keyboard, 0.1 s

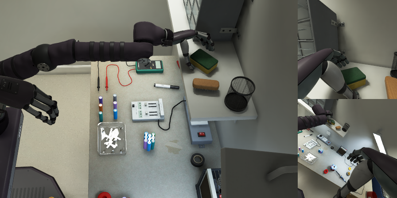R -272 750 520, 0 100 0, 100 0 9, 114, tips 15 -24 137, 21 109 141, 4 109 141, -13 110 136, -28 111 118. L 264 912 925, 68 68 -27, -66 40 -63, 88, tips 12 13 138, 21 -90 140, 4 -90 141, -13 -91 136, -28 -93 121. Camera 2242, 5 79 61, 100 -7 0

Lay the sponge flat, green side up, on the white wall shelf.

L> a16 r12 x2 thumb 3 -6 2
